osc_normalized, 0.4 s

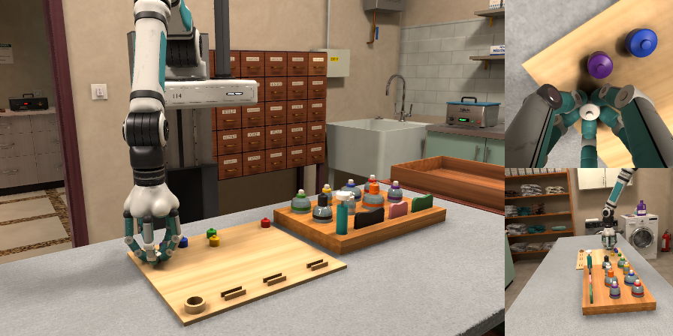R 574 -225 26, 0 0 -100, 97 23 0, 21, tips 0 -17 147, 17 -6 147, 12 16 147, -11 16 147, -17 -6 147. Base. Camera 1358 -375 382, -88 42 -23, 43 90 -1

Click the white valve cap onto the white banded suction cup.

[0.001, -0.003, 0.037, 0.000, 0.000, 0.000, 0.94, 0.000, 0.014, -0.009, -0.031, 0.010, -0.020, -0.020, -0.025, -0.018, 0.016, -0.026, -0.021, 0.033, 0.007, -0.021, 0.000, 0.000, 0.000]
